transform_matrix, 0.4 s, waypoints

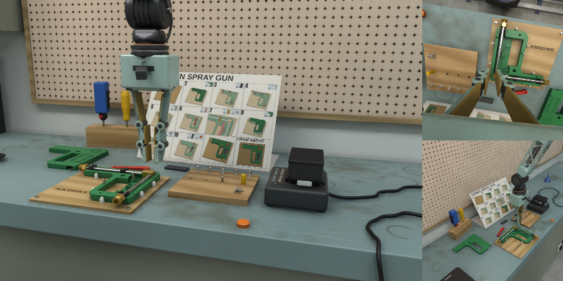R 790 -15 88, 0 0 -100, -1 100 0, 18. Camera -65 -394 349, 94 25 -24, 26 -97 1
matrix: -1.000 -0.005 -0.001 0.790 -0.005 1.000 0.001 -0.015 0.001 0.001 -1.000 0.088; gripper: 0.018

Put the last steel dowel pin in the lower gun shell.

matrix: -1.000 -0.005 -0.001 0.836 -0.005 1.000 -0.003 -0.177 0.001 -0.003 -1.000 0.085
